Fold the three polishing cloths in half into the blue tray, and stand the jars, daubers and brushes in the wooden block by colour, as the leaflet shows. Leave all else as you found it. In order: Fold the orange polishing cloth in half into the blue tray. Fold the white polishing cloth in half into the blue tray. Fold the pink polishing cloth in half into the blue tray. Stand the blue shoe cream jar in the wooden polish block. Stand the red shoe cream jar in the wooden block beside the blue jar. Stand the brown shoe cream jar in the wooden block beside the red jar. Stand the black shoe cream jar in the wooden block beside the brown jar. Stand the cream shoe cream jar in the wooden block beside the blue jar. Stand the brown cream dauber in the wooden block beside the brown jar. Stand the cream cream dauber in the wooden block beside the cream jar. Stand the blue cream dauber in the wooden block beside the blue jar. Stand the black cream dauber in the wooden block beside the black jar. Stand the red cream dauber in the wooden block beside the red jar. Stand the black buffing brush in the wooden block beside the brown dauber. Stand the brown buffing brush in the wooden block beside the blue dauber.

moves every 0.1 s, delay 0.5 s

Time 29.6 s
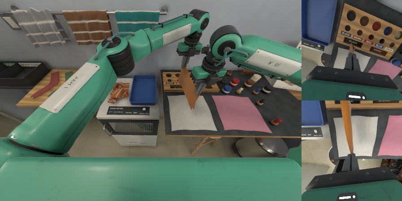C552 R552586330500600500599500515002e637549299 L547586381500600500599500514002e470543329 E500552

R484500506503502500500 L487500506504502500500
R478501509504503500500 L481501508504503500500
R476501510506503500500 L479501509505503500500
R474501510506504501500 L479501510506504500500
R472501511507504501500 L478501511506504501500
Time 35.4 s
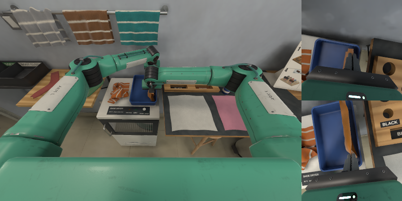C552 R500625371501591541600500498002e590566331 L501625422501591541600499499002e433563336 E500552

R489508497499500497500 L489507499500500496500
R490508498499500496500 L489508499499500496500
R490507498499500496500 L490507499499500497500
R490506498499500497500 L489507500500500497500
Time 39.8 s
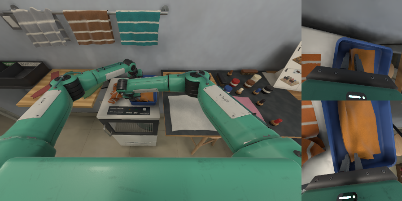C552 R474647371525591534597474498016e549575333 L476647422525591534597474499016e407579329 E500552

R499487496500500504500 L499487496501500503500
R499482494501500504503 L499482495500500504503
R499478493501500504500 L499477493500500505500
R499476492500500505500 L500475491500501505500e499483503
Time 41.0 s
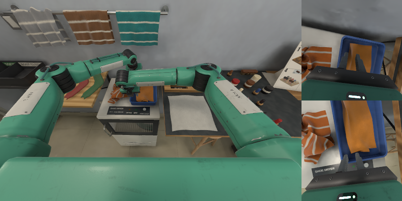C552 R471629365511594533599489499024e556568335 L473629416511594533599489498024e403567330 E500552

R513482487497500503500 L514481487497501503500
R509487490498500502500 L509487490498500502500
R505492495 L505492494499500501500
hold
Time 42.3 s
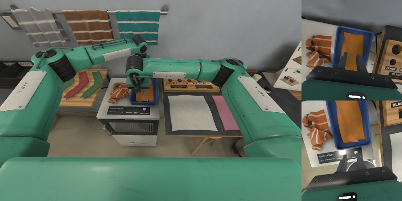C552 R483611353500596526600500499029e575562334 L484611404501597526600500498029e410554333 E500552

R512519515496500503500 L496517511499500500500
R512519513496500503503 L496517511499500500497
R510518512496500502500 L497516510
R508517510496500502500 L497515509
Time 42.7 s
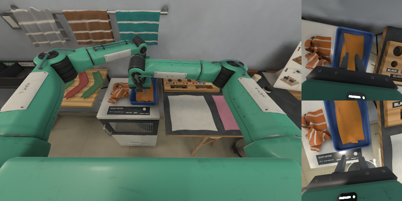C552 R485614356499597523600501498037e577564334 L484614406501597526600500498020e411555333 E500552

R505516507497500502500 L498515507499500500500
R503515506497499502503 L499514506
R503516505496499502500 L499514506499500501500
R504516505496500502500 L498514506498500501500e517508502
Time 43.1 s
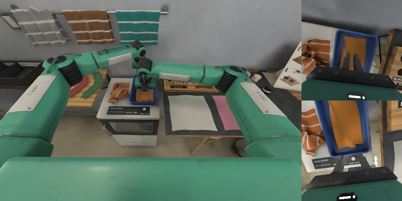C552 R490623362495598517600505498044e583570332 L482622412501597524600499498012e414560333 E500552

R503516504497500501500 L499514505498500500500e516506502
R503515504497500501500 L499514505498500500500
R502514504497500501500 L499513504498500500500
R502513503497499501503 L500511504498500500500
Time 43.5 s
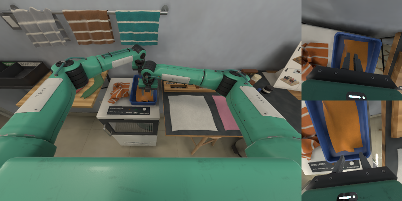C552 R492630366492599512600508499047e585574331 L481629415501597523600499498012e417564334 E500552

R502512502497499501500 L499510503498500500500
R501509502498500501500 L499509502498500500500
R501507501498500501500 L499507501
R500505500 L500504500499500500500
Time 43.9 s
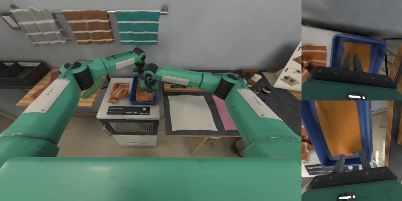C552 R493638369490599506599510498047e585578330 L480635419500598520600500498012e423567334 E500552

hold
hold
hold
hold
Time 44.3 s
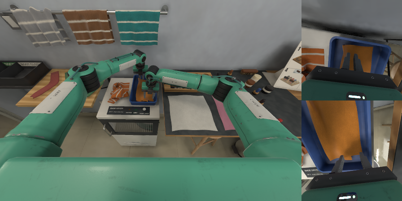C552 R494643371489599501599511499050e584581329 L480641421500599517600500498012e428570334 E500552

hold
L499499499
R499499499
hold
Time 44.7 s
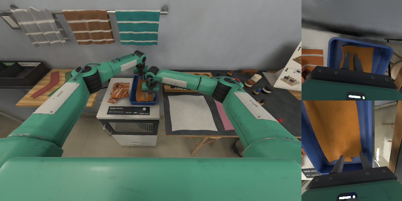C552 R494645371488599500599512499050e584582329 L480642421500599515600500498012e430571334 E500552

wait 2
R500500499
R500502499
R499504499
R499504499
R499505499
R500505499
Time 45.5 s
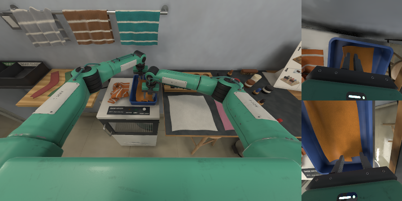C552 R494645371488599500599512499050e584582329 L480642421500599516600500498012e430571334 E500552

R500504499
R500504499
R499504499
R499503499500500500497
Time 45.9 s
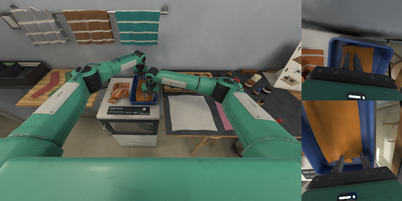C552 R494647371488599500599512499050e583583329 L480642421500599516600500498012e430571334 E500552

R500502499500500500509
R500502499 L499499499
hold
hold
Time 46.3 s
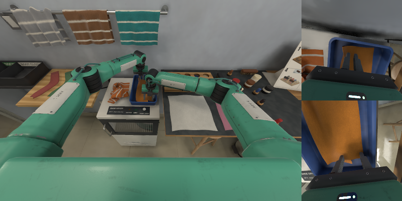C552 R493649371488599500599512499050e583584329 L480642421500599516600500498012e430571334 E500552

hold
hold
R499502499
R498502499
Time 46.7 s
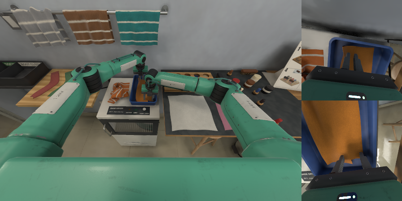C552 R493649371489599500599511499049e582584329 L480642421500599516600500498012e430571335 E500552

R497502498
R497502498
R496502498
R495502498
R495502497
R495502497
R495501498
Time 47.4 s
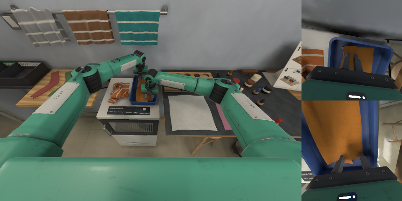C552 R493649371489599500599511499049e581584329 L480642421500599516600500498012e430571335 E500552

R495501498
R496501498
R496501498
R496501498
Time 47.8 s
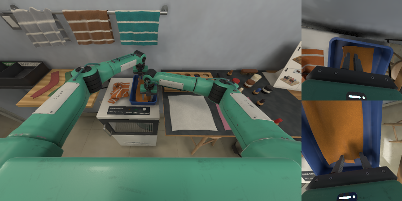C552 R491649371489599501599511499049e580584329 L480642421500599516600500498012e430571335 E500552

R497501498
R497501498
hold
hold
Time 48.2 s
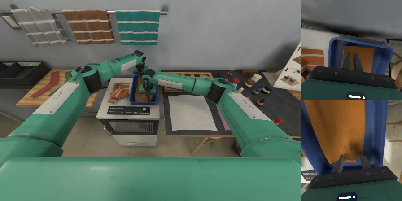C552 R489649371489599500599511499049e579584330 L480642421500599516600500498012e430571335 E500552

R499501498
hold
hold
hold
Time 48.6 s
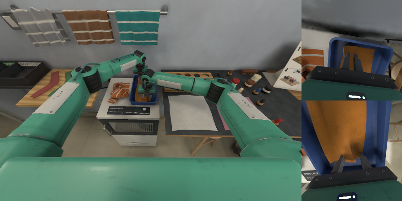C552 R488649370489599500599511499049e578584330 L480642421500599516600500498012e430571335 E500552

R499501498
R498501498
R497501498
R496501498
R496501498
R496501497
R496501497
R496501497
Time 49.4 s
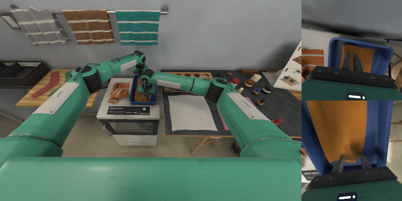C552 R488649370489599500599511499049e577584330 L480642421500599516600500498012e430571335 E500552

R496501498
R495501498
R495501498
R496501497
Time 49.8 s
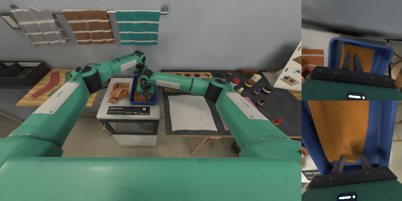C552 R486649370489599500599511499049e576584330 L480642421500599516600500498012e430571335 E500552

R497501497
R497501498
R497501498
hold
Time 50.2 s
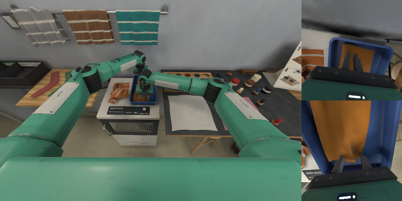C552 R484649370489599500599511499049e574585330 L480642421500599516600500498012e430571335 E500552

R499501498
hold
hold
R501501499
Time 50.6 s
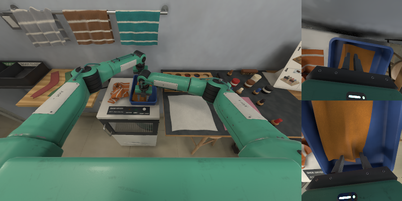C552 R483649369489599500599511499049e573585330 L480642421500599516600500498012e430571335 E500552

R502501499
R504501499
R505501500
R506501500
R506501499
R506501499
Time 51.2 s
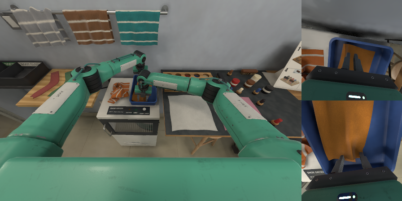C552 R482649369489599500599511499049e573585330 L480642421500599516600500498012e430571335 E500552

R506501500
R507501500
R507501500
R506501500
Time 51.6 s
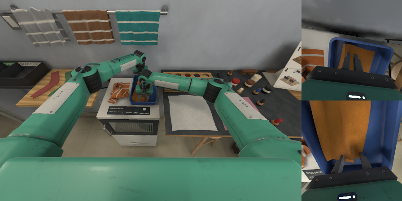C552 R484649369488599500599512499049e574585330 L480642421500599516600500498012e430571335 E500552

R506501500
R506501499
R506501499
R505501500
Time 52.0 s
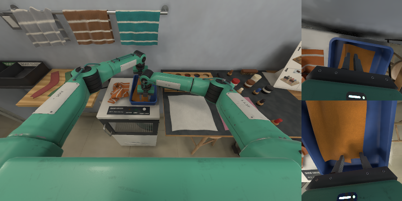C552 R487649370488599500599512499049e577584330 L480642421500599516600500498012e430571335 E500552

R505501500
R504501499
R503501499
hold
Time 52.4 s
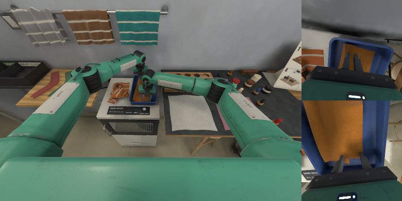C552 R489649370488599500599512499049e579584330 L480642421500599516600500498012e430571335 E500552

hold
hold
R501499499
R501496499
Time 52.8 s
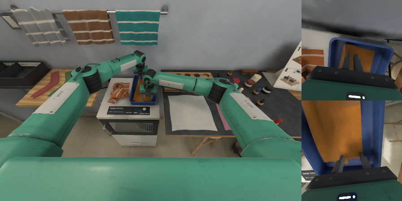C552 R491649370488599500599512499049e580584329 L480642421500599516600500498012e430571335 E500552

R501494498500500500500
R501492498500500499500
R502492498
R503493499500500499491
R505495498500500498500
R506496497500500496481
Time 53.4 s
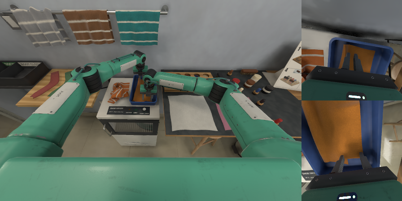C552 R491648370488599500599512499049e581584329 L480642421500599516600500498012e430571334 E500552

R508496497500500496500
R508496498500500496492
R508497498500500496500
R506497498500500497500
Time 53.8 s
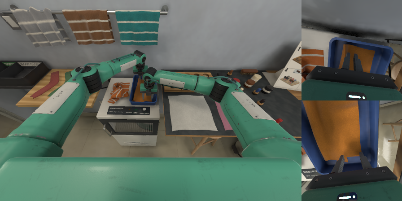C552 R492646370489599500599511499049e581582330 L480642421500599516600500498012e430571334 E500552

hold
R501499499
hold
hold
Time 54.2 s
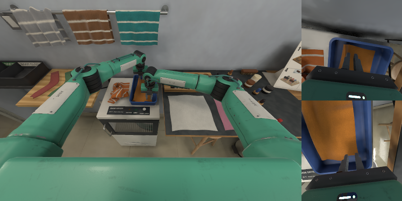C552 R495644369494600500600506499021e582580330 L480642421500599516600500498012e430571334 E500552

R497500498500500499497
R493500496500500499492
R489499495
R488499495500500500496
R487500495
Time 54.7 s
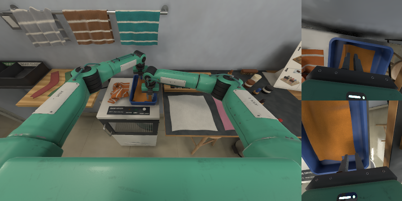C552 R497644369498600500600502499021e582579330 L480642421500599516600500498012e430571334 E500552

R487501494500500499500
R487500494
R488500495500500499492
R489500495
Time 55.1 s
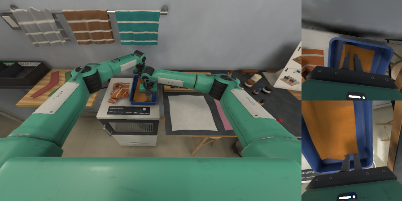C552 R493644368499600500600501499008e579579331 L480642421500599516600500498012e430571334 E500552

R491501496
R494501497
R496501498
R497502498
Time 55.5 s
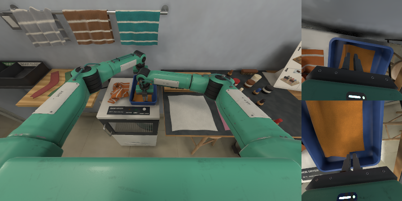C552 R488644366500600500600500498000e574580331 L480642421500599516600500498012e430571334 E500552

R498504498
R499505498
R499506499
R499506499
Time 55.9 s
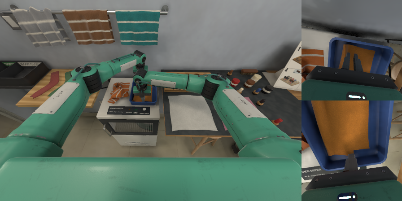C552 R484645364500600499600500498000e571580332 L480642421500599516600500498012e430571334 E500552

R500505498
R500504498
R500503499
hold
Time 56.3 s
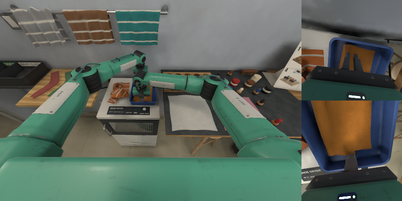C552 R483647364500600500600500499000e570581332 L480642421500599516600500498012e430571334 E500552

R500501499
hold
hold
R501501499
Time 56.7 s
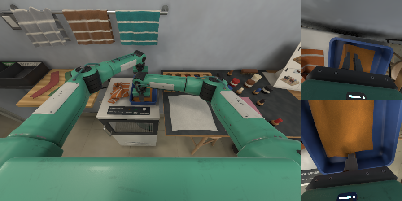C552 R483650364500600500600500498000e569583331 L480642421500599516600500498012e430571334 E500552

R502501499
R503501499
R504501499
R505501499
R506501499
R506501499
R506501499
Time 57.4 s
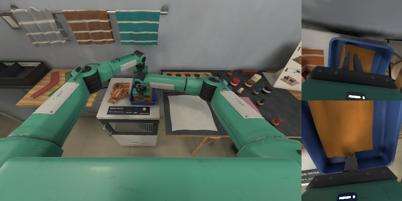C552 R483650364500600500600500499000e569583331 L480642421500599516600500498012e430571335 E500552

R506501499
R506501499
R506501499
R506501499
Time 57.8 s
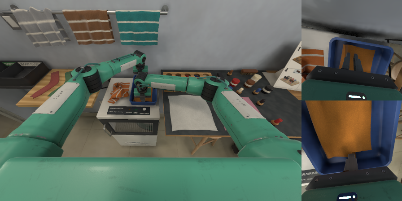C552 R485650364500600500600500499000e571583331 L480642421500599516600500498012e430571335 E500552

R506501499
R506501499
R505501498
R504501498
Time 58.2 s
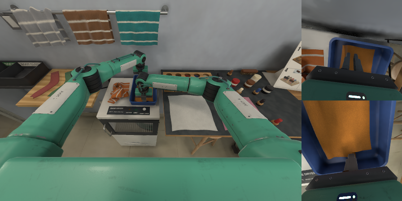C552 R487650364500600500600500499000e573583331 L480642421500599516600500498012e430571335 E500552

R503501499
R503501499
hold
hold
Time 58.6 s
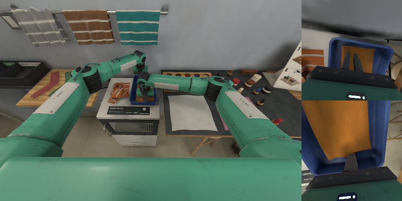C552 R489650364500600500600500499000e575582331 L480642421500599516600500498012e430571335 E500552

hold
R502501499
R503501499
R504501499
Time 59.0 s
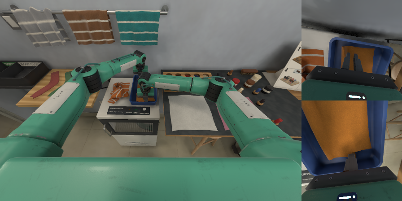C552 R490650364500600500600500499000e576582331 L480642421500599516600500498012e430571335 E500552

R505501499
R505501499
R505501499
R506501499
R506501499
R506501500
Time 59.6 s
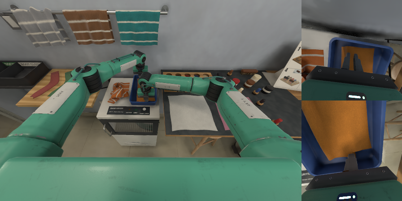C552 R491650364500600500600500499000e577582331 L480642421500599516600500498012e430571335 E500552

R506501500
R505501499
R505501499
R505501499
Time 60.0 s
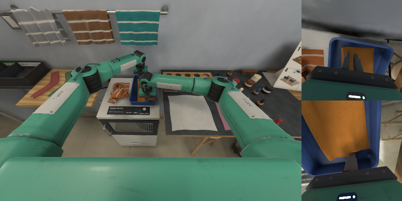C552 R493650364500600500600500499000e578582330 L480642421500599516600500498012e430571335 E500552

R504501499
R503501499
R503501499
hold
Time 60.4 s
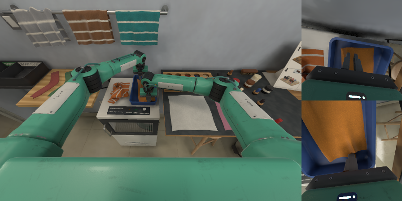C552 R495650364500600500600500498000e580582330 L480642421500599516600500498012e430571335 E500552

hold
hold
R502501499
R503501499
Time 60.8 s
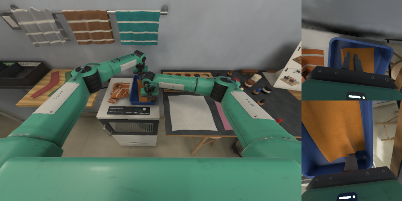C552 R496650365500600500600500498000e581582330 L480642421500599516600500498012e430571335 E500552

R504501499
R505501499e502504498
R506501499e504505497
R506501500
R505501500
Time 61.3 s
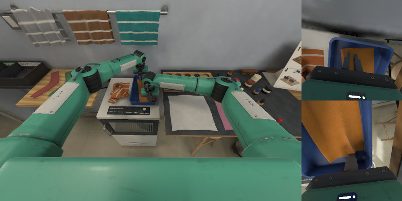C552 R496650365500600500600500499000e582582330 L480642421500599516600500498012e430571335 E500552

R504501500
R503501500
R503501499
hold
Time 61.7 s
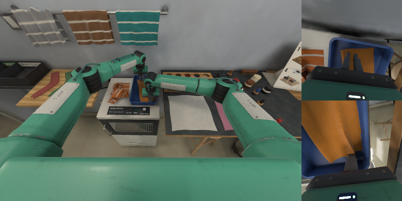C552 R498650365500600500600500499000e583583329 L480642421500599516600500498012e430571335 E500552

hold
hold
R501497499
R501494499
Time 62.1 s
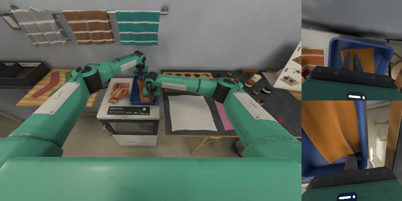C552 R499650365500600500600500499000e584583329 L480642421500599516600500498012e430572335 E500552

R500490499
R500488499
R500488499
R500488499
R500489499
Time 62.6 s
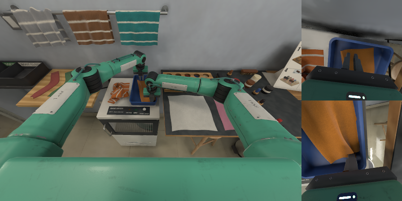C552 R500650365500600500600500499000e585583329 L480642421500599516600500498012e430571334 E500552

R500489501
R501490504
R501491506
R501491507
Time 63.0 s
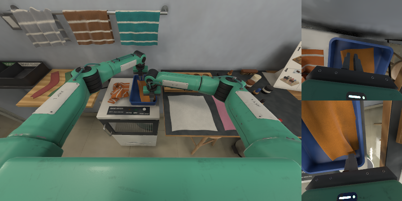C552 R500646365500600500600500499000e585581329 L480642421500599516600500498012e430571334 E500552

R501491508
R501493507
R500494505
R500496503
